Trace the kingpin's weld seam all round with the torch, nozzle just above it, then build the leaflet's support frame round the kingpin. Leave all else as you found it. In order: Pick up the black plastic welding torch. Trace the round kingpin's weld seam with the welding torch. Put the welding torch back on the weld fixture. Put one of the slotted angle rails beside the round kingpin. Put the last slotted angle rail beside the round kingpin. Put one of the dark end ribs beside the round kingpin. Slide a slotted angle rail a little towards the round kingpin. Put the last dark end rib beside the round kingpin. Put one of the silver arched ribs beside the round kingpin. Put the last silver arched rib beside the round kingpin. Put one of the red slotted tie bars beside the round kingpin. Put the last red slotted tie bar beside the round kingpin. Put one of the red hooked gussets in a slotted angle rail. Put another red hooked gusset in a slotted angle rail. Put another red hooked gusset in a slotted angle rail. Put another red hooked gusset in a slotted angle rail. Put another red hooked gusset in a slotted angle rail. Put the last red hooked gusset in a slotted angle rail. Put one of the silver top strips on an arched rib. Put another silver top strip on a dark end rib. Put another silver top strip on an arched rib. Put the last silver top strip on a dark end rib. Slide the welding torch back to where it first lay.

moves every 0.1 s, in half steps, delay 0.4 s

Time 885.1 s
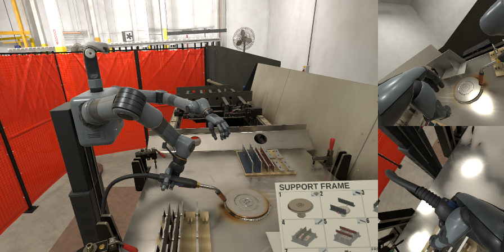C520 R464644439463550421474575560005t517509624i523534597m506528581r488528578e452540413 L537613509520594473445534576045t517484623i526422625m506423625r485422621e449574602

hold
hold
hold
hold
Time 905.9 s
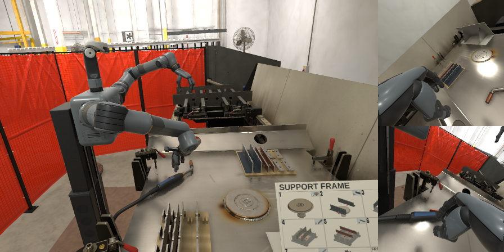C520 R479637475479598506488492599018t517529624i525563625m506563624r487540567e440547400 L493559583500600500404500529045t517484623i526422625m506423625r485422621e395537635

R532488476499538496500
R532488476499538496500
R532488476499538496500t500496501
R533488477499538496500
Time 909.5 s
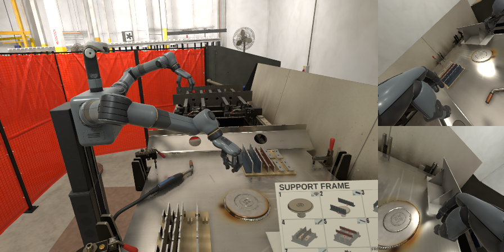C520 R538617434500600500582500443013t517532624i525562625m506561625r487540567e443542404 L493559583500600500404500529045t517484623i526422625m506423625r485422621e395537635

B522500507
B535500512
B546501516
B553501519
B557501519
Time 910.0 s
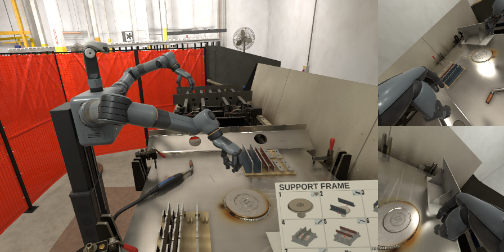C520 R539616435500600500583500444013t517532624i525562625m506561625r487540567e444542404 L493559583500600500404500529045t517484623i526422625m506423625r485422621e396537636

B556501517
B551501516
B543500512
B532500508
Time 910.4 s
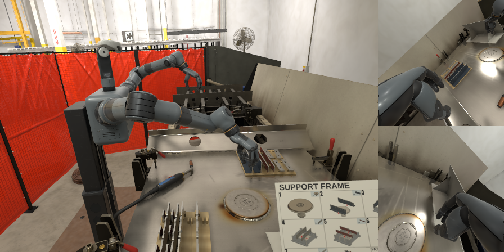C520 R561617444500600500585500447013t517532624i525562625m506561625r487540567e467542409 L508559591500600500403500525045t517484623i526422625m506423625r485422621e409537639

B518500505
B506500506
B500500513
B499500528
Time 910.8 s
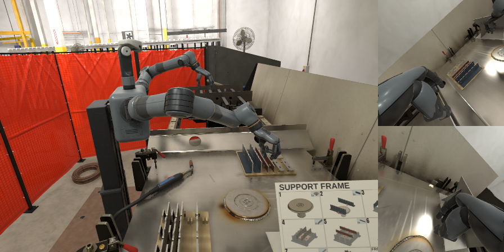C520 R587617457500600500588500452013t517532624i525562625m506561625r487540567e494542417 L527560601500600500402500520045t517484623i526422625m506423625r485422621e424537643

R495496504 L493498504 B500500545
R503502510 L502502509 B500500558
L506506510 B500500566
B500500571
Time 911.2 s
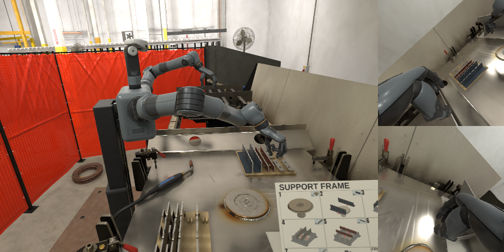C520 R592617461500600500588500453013t517532624i525562625m506561625r487540567e500542420 L530560603499600500402500518045t517484623i526422625m506423625r485422621e426537644

R497496500 L496498501 B500501574
B499501572
R496496498 B499501567
R499500498 B500501557
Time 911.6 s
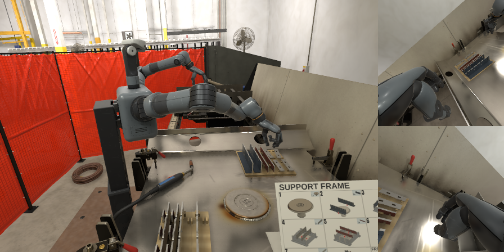C520 R599617489500600500595500468013t517532624i525562625m506561625r487540567e515542434 L515560620500600500400500502045t517484623i526422625m506423625r485422621e406537644

B500501544
L507502499 B500501530
R503502495 B500501515
R502500490 L504498492
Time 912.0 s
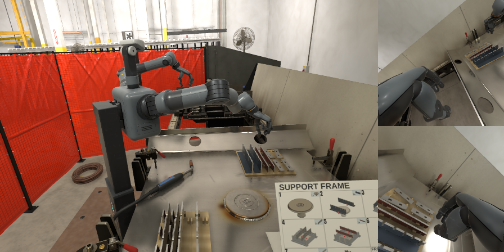C520 R600617528500600500599500488013t517532624i525562625m506561625r487540567e530542457 L490559638500600500402500481045t517484623i526422625m506423625r485422621e379537639

hold
hold
hold
hold
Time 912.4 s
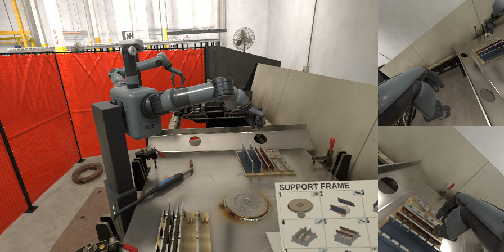C520 R598617547500600500600500498013t517532624i525562625m506561625r487540567e535542468 L478560646500600499404500471045t517484623i526422625m506423625r485422621e367537635

hold
hold
hold
B500500500
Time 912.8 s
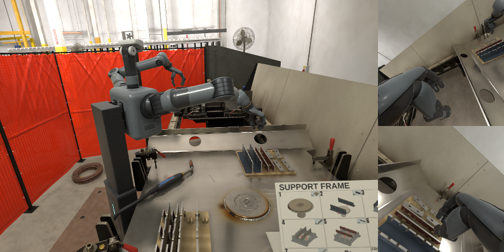C520 R598617545500600500600500498013t517532624i525562625m506561625r487540567e535542468 L478559644500600500404500472045t517484623i526422625m506423625r485422621e368537635

R500506500e500506500 L500506500e500506500
R500520500e500522500 L500522500e500522500
R500538500e500538500 L500538500e500538500
R500548500e500546500 L500548500e499544498
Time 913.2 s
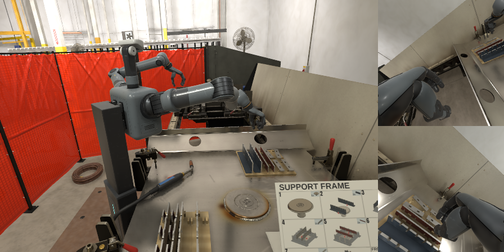C520 R598617546500600500600500498013t517532624i525562625m506561625r487540567e535542468 L478559645500600500404500472045t517484623i526422625m506423625r485422621e368537635

R500550500e501546502 L500548500e499546498
R500544500e500546500 L500544500e500546500
R500532500e499538498 L500534500e501540502
Le501522502
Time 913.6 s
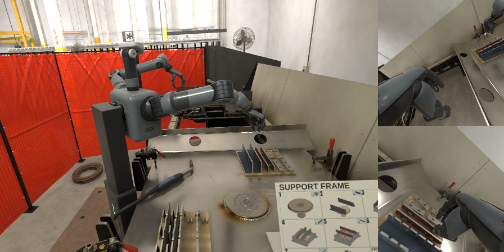C520 R598622545500600500600500498013t517532624i525562625m506561625r487540567e535546468 L478564645500600500404500472045t517484623i526422625m506423625r485422621e368542635

hold
hold
R499502498
hold
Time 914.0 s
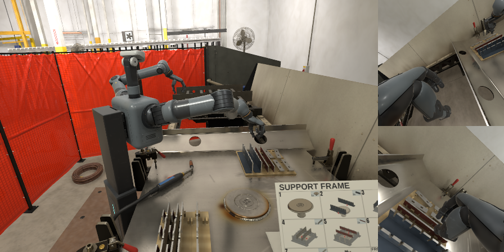C520 R598631546500600500600500498013t517532624i525562625m506561625r487540567e535556468 L478573645500600500404500472045t517484623i526422625m506423625r485422621e368551635

L500502500
R498502501e502518493
Re505538490
R500502500e504546486
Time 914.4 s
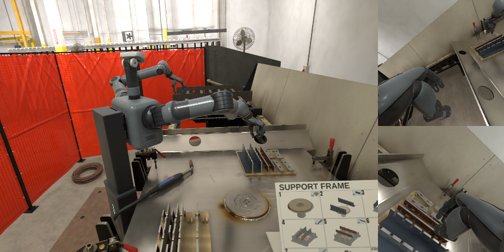C520 R598631546500600500600500498013t517532624i525562625m506561625r487540567e535556468 L478574645500600500404500472045t517484623i526422625m506423625r485422621e368552635

R500500500e504550489
Re502546490
R498502501501500502500e502552493
Re501552492
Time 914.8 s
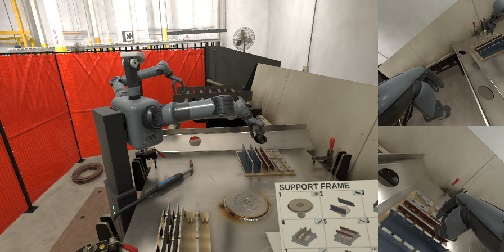C520 R598631546500600500600500498013t517532624i525562625m506561625r487540567e536560466 L478574645500600500404500472045t517484623i526422625m506423625r485422621e368552635

Re499554496 Le500502500
Re496560495
R498502501e496564501
Re494566505
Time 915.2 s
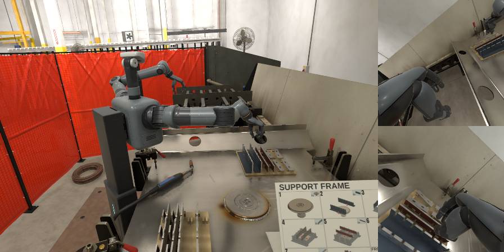C520 R598631546500600500600500498013t517532624i525562625m506561625r487540567e536570464 L478574645500600500404500472045t517484623i526422625m506423625r485422621e368552635

Re492568509
R498500501e489574515
R497500503500500500500e486576520
Re483574527
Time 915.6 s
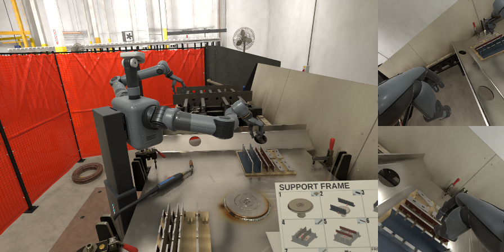C520 R598631546500600500600500498013t517532624i525562625m506561625r487540567e536583463 L478574645500600500404500472045t517484623i526422625m506423625r485422621e368552635

Re480572532
R498500501e478570539
Re476566543
Re483544533
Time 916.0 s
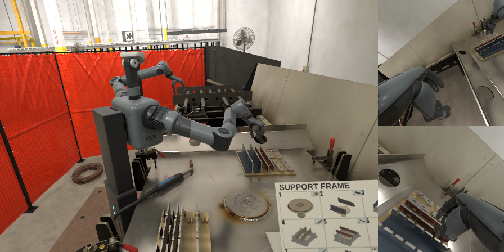C520 R598631546500600500600500498013t517532624i525562625m506561625r487540567e533598466 L478574645500600500404500472045t517484623i526422625m506423625r485422621e368552635

R500500503500500500500
R500500500
hold
hold
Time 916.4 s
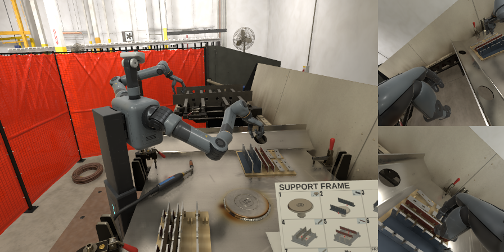C520 R598631546500600500600500498013t517532624i525562625m506561625r487540567e528613474 L478574645500600500404500472045t517484623i526422625m506423625r485422621e368552635

R498500501500494500500
R498502501499488498500
R497502500499482498500
R496504498499476498500
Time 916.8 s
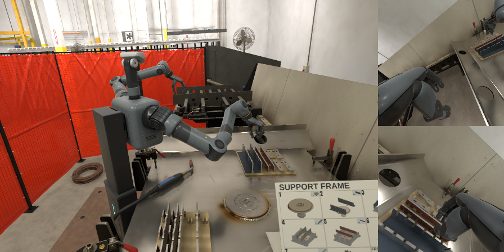C520 R598631546500600500600500498013t517532624i525562625m506561625r487540567e527615476 L478574645500600500404500472045t517484623i526422625m506423625r485422621e368552635

R496504498497470500500
R496506498497466500500
R494504500499464498500
R494506500497464497500
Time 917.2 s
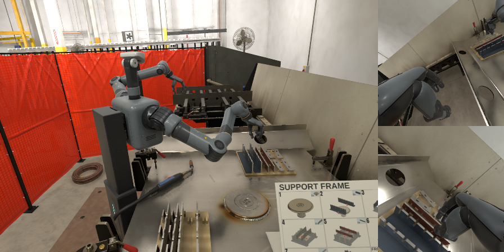C520 R598632546501600500600499508013t517532624i525562625m506561625r487540567e527615474 L478574645500600500404500472045t517484623i526422625m506423625r485422621e368552635

R494506500497464497500
R494506500499462498500
R494506500497462500500
R496506498497464500500
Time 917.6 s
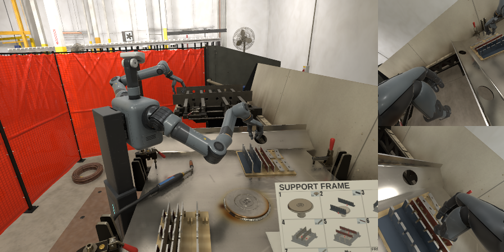C520 R597633546502600498594499533013t517532624i525562625m506561625r487540567e526615468 L478574645500600500404500472045t517484623i526422625m506423625r485422621e368552635

R496506498499464498500
R494506500499462498500
R494504500497462497500
R493506498496464498500
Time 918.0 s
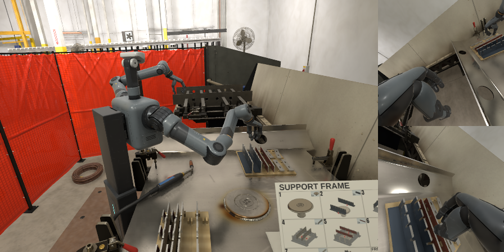C520 R596634546505600496582498558013t517532624i525562625m506561625r487540567e525614464 L478574645500600500404500472045t517484623i526422625m506423625r485422621e368552635

R495506497497464500500
R496504498499464498500
R494504500499462498500
R494506500496462498500
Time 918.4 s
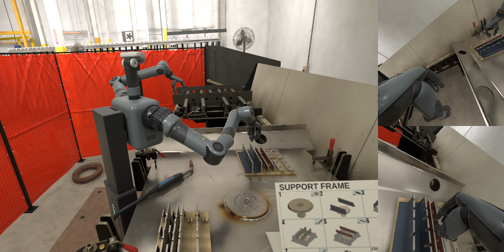C520 R595635545508600496562498578013t517532624i525562625m506561625r487540567e525612460 L478574645500600500404500472045t517484623i526422625m506423625r485422621e368552635

R494506500496464498500
R494504500499464498500
R494504500499464498500
R494506500497462500500
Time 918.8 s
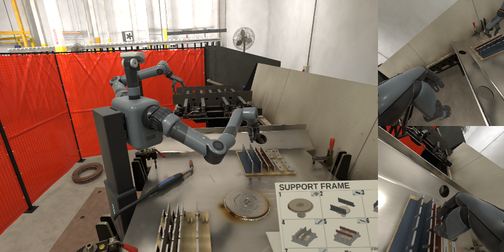C520 R593636545510599497539499592013t517532624i525562625m506561625r487540567e525610459 L478574645500600500404500472045t517484623i526422625m506423625r485422621e368552635

R494506500499462498500
R494504500500462497500
R493504498500464497500
R493504498502464499500
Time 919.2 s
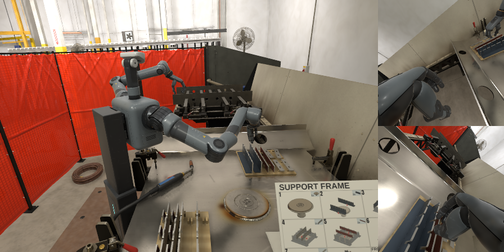C520 R592638545512599498513501599013t517532624i525562625m506561625r487540567e527608460 L478574645500600500404500472045t517484623i526422625m506423625r485422621e368552635

R496506498502462499500
R496506498503462497500
R494504500503464497500
R493506498500464497500
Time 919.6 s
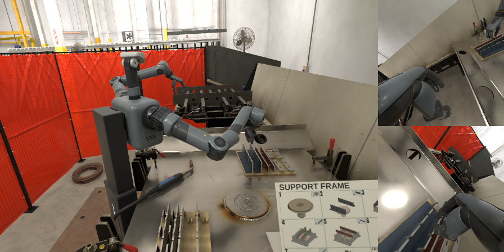C520 R591639545514599502485501599013t517532624i525562625m506561625r487540567e528607462 L478574645500600500404500472045t517484623i526422625m506423625r485422621e368552635

R495504497500462497500
R496504498502462499500
R497504500503464497500
R496506498502464496500
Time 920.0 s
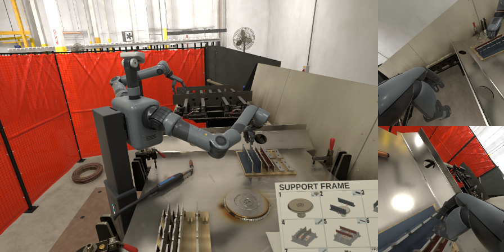C520 R590640545515599508458499591013t517532624i525562625m506561625r487540567e530606466 L478574645500600500404500472045t517484623i526422625m506423625r485422621e368552635

R495506497500464497500
R496504498500462497500
R494504500502462499500
R496504498502464499500
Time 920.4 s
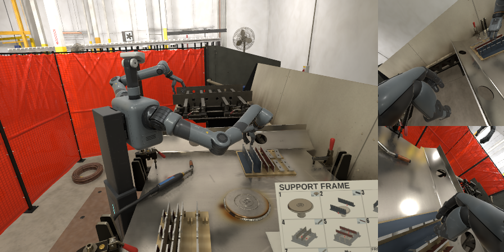C520 R589641545515598513435499576013t517532624i525562625m506561625r487540567e532605471 L478574645500600500404500472045t517484623i526422625m506423625r485422621e368552635

R497504500500464497500
R497504500500464497500
R497504497500464497500
R497504497502462499500e511476525
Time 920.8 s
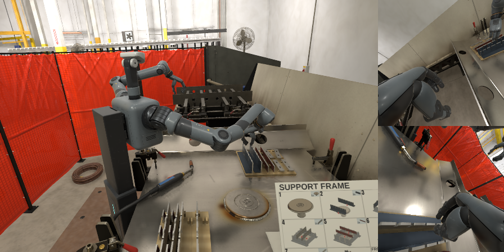C520 R588642545512598518417500555013t517532624i525562625m506561625r487540567e534603476 L478574645500600500404500472045t517484623i526422625m506423625r485422621e368552635

R497504500502462499500e511468522
R499504498502466496500
R496512498500472497500e504484515
R494520500502480499500e502490509
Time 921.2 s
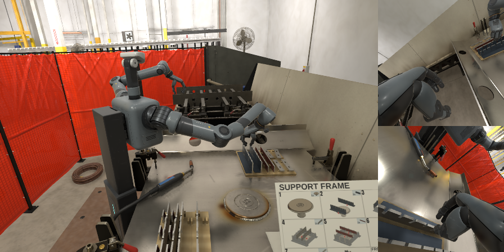C520 R588643544508597522405501530013t517532624i525562625m506561625r487540567e535601483 L478574645500600500404500472045t517484623i526422625m506423625r485422621e368552635

R496528498
R497532500500498500500
R499520498
R500506500
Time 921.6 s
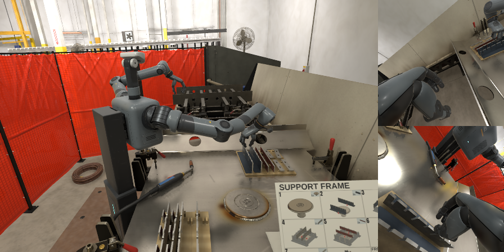C520 R587646544504597525400503507013t517532624i525562625m506561625r487540567e537596487 L478574645500600500404500472045t517484623i526422625m506423625r485422621e368552635

hold
hold
R501514502
R504528502503500500500
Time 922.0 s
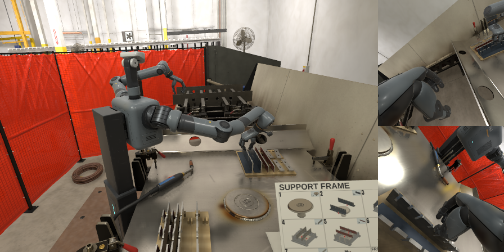C520 R586651544504597526400503505013t517532624i525562625m506561625r487540567e537597488 L478574645500600500404500472045t517484623i526422625m506423625r485422621e368552635

R505534503
R503534503501500502500
R500530500
R500526500
R499516498
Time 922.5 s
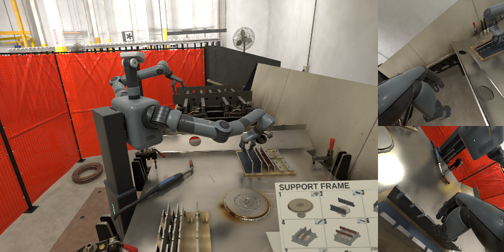C520 R587654545504596527400502505013t517532624i525562625m506561625r487540567e537598489 L478574645500600500404500472045t517484623i526422625m506423625r485422621e368552635

hold
hold
hold
Rt500506500i499493500m500494500
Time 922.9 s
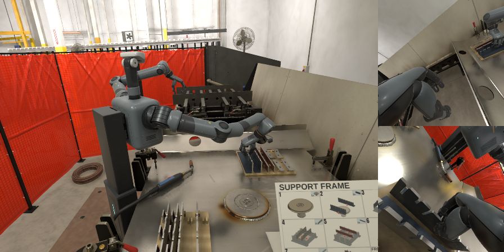C520 R587661545503596527400502505013t517532624i525562625m506561625r487540567e536599492 L478574645500600500404500472045t517484623i526422625m506423625r485422621e368552635

hold
Ri499493499m500494499
Rt500505500i499494499m500494499
Rt501506498i500495498m500497498
Rt502517493i499490496m500492496r500500497
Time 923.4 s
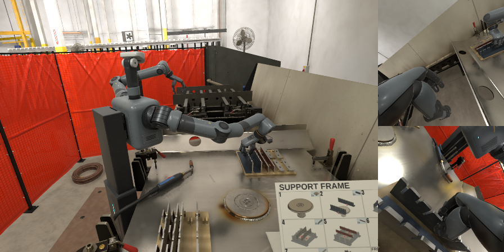C520 R587661545503596527400502505011t517533624i525561625m506560625r487540567e536600492 L478574645500600500404500472045t517484623i526422625m506423625r485422621e368552635

R501490502t504527487i499486494m500488493
R501474502t504529486i499485493m500487493r500500497
R500450500i499484493m500486493r500500497
R499426498t503527488m500486492r500500497
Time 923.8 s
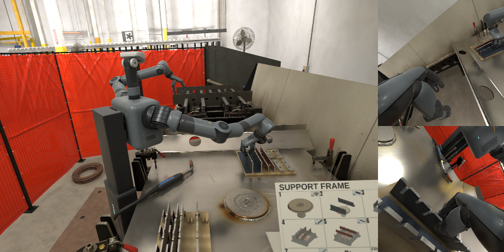C520 R587661545503596527400502505002t517536624i524555625m506555625r487540567e536600492 L478574645500600500404500472045t517484623i526422625m506423625r485422621e368552635

R494412500t503526488r500500497
R495402497r500500497e512458477
R493414488500506500500e510458463
R488440473501516502500r500501497e501480442
